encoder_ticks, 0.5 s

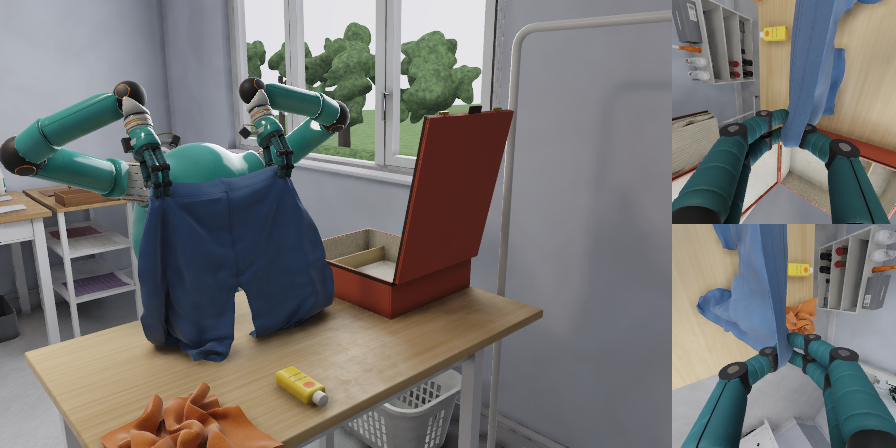R joints 120 101 -59 116 -81 93 -133, 468 -333 396, 51 -1 -86, 86 -2 51, 0, tips 0 -3 145, 12 10 146, -12 9 147. L joints 136 43 -66 99 -91 101 -94, 483 -13 403, 53 -1 -85, -85 0 -53, 0, tips 0 10 145, 12 -2 145, -12 -2 146. Torso joints 425. Base. Camera 1625 -822 624, -73 63 -25, 65 76 -1
3410,3196,1374,3368,1131,3104,539,0,0,-3,145,12,10,146,-12,9,147,3600,2540,1295,3172,1018,3197,974,0,0,10,145,12,-2,145,-12,-2,146,425,0,0,2048

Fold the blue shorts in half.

3405,3197,1375,3360,1127,3091,514,0,0,24,127,12,-11,136,-12,-14,135,3603,2540,1297,3179,1023,3202,981,0,0,-15,129,12,18,134,-12,18,134,425,0,0,2048
